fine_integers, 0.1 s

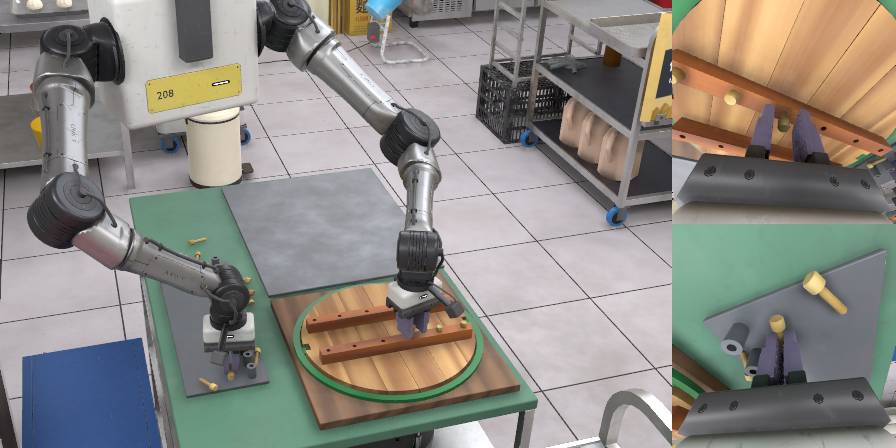R 446 -113 861, 0 0 -100, -43 -90 0, 5. L 595 208 925, 0 0 -100, 1 -100 0, 24. Base. Camera 1705 -666 1982, -73 46 -51, 52 85 1
44551,-11296,86053,30637,-6851,-2,532,59506,20791,92544,-31383,-83,28,2446,0,0,0

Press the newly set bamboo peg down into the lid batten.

44551,-11296,86453,30637,-6852,-3,0,59504,20791,92944,-31384,-90,16,2446,-12,6,2
